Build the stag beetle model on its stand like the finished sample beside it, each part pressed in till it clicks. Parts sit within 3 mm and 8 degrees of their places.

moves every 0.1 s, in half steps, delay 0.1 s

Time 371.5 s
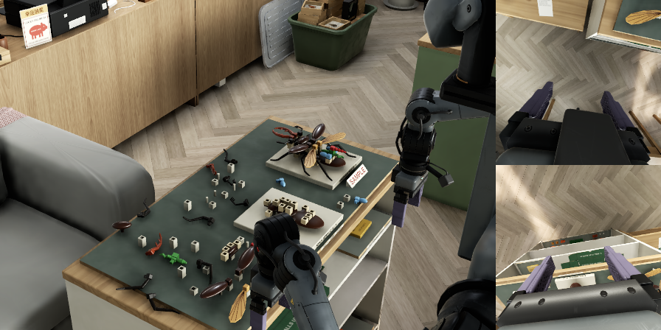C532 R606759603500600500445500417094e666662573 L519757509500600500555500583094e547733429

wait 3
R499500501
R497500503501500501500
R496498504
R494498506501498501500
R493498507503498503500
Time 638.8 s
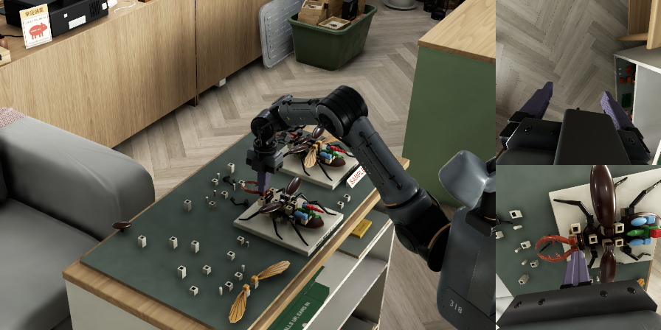C532 R520791674500600500584501445000e561691610 L550854482500600500446500584094e635828476

R500498500
R496498501499500499500
R496502501
R497510500
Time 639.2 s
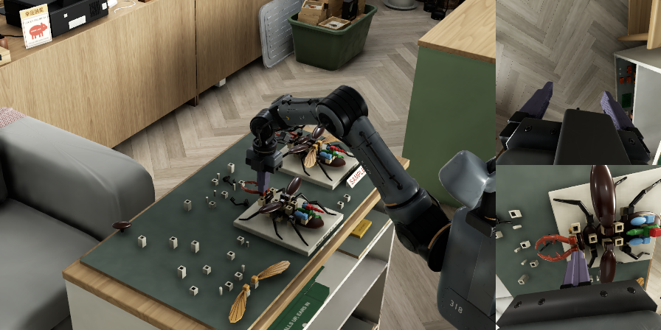C532 R520791674500600500584500445000e561691611 L550854482500600500446500584094e636828476

R501518499
R504522499
R501526499497502500500
R503532497
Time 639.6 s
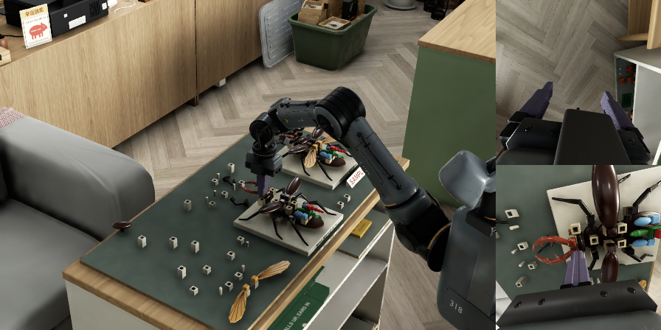C532 R520794674500600499583500445000e560692611 L550854482500600500446500584094e636828476

R506538494
R507538493497500500500
R508530494
R507516496497500500500
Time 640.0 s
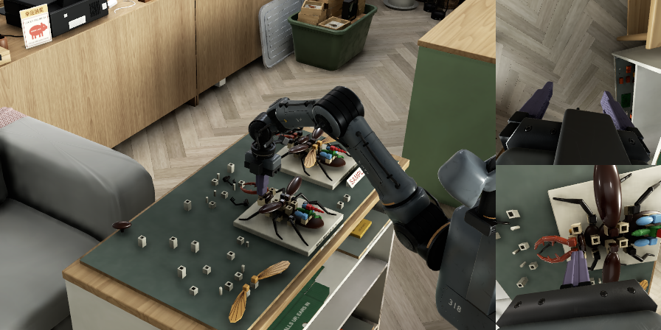C532 R519794675500600500583500445000e559693611 L550854483500600500446500584094e636828476

R506502494
R504486496
R501480499
R499486501501500501500
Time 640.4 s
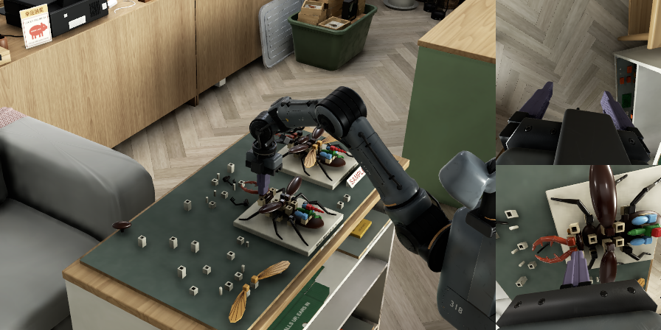C532 R520791674500600499583499445000e561692611 L551854482500600500446500584094e636828476

R499496501
hold
hold
R499498501
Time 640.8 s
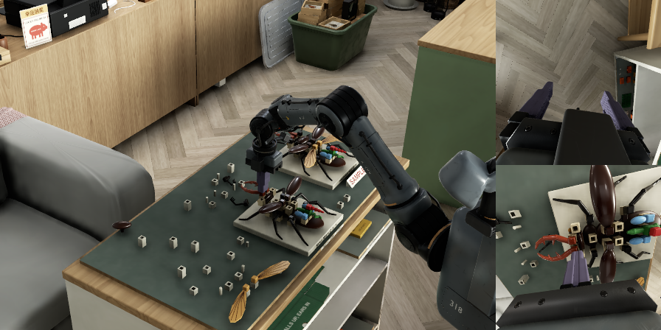C532 R520791674500600500583500445000e561691610 L550854482500600500446500584094e635828476

R497498503500498500500
R497506500
R500516500
R501522499
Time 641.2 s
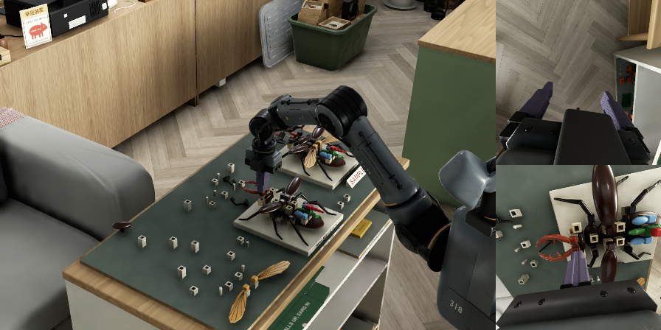C532 R520792674500600500584500445000e560692611 L550854482500600500446500584094e636828476

R504524499497500500500
R504528499
R506540497
R508542494496502499500
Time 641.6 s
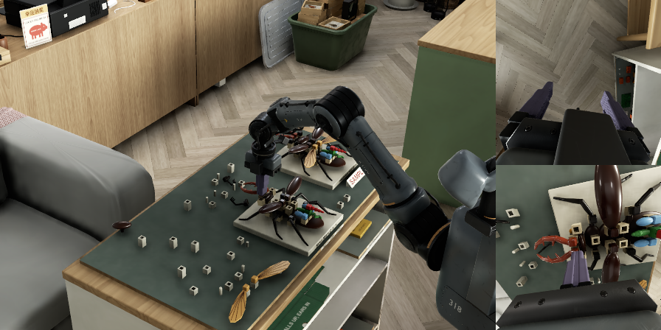C532 R519794675500600500584500446000e559693611 L550854483500600500446500584094e636828476

R510540493
R508526494497500500500
R508508494499500501500
R506494494
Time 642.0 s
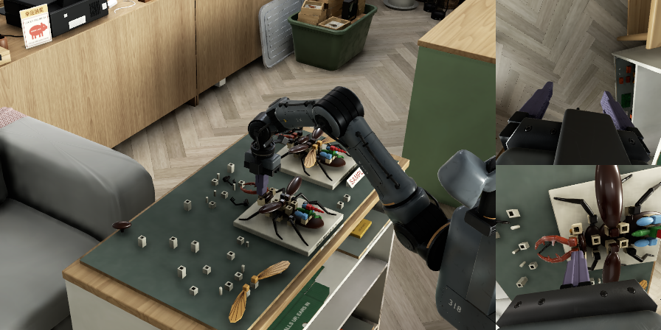C532 R519794675500600500584499446000e559693611 L550854483500600500446500584094e636828476

R503482497
R499482501
R497490503
R500498500500500500500
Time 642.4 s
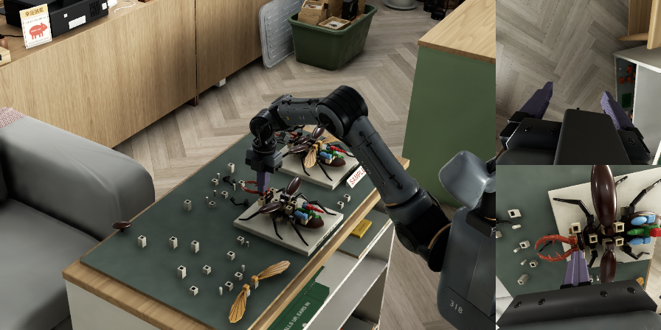C532 R520791674500600499584499445000e561692611 L550854482500600500446500584094e635828476

hold
R499498499501498501537
R479480496502486507500
R457468492502472513500
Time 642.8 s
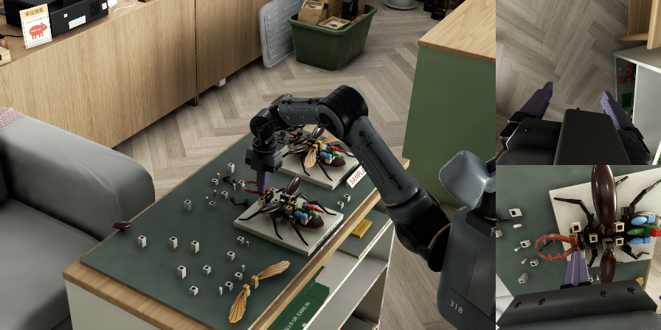C532 R518789674498600500586502449000e561691610 L550854482500600500446500584094e635828476

R426484487505450524500
R402510480505434532500
R392522476509428537500
R391524478513426538500
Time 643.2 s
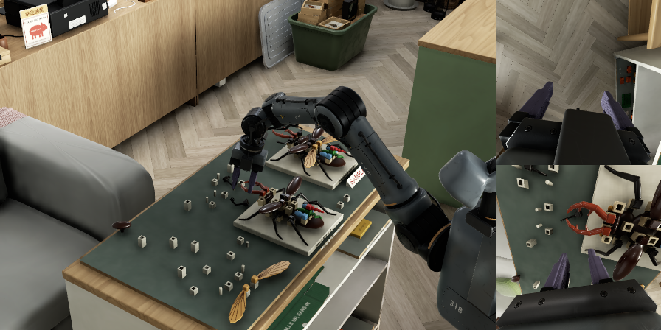C532 R499789670477597498597523492037e558694611 L550854482500600500446500584094e636828476

R389522479519426538500
R391522478523430539500
R391522478528432541500
R391522478533434541500
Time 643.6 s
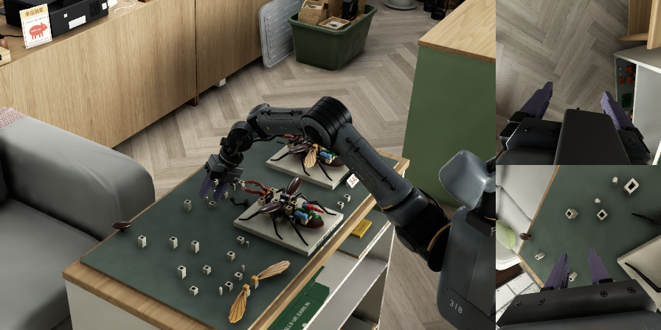C532 R475794665452587494576545547037e551703614 L550854482500600500446500584094e636828476

R392520479537436542500
R392520479540440542500
R392520479545444543500
R391518480549446545500
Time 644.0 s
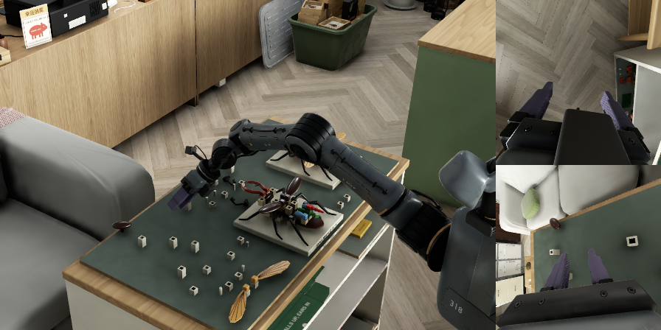C532 R454797661433574491536543583037e544712615 L550854482500600500446500584094e636828476

R391518480552450544500
R396520480553456543500
R418528484546464536500
R442536488533474526500
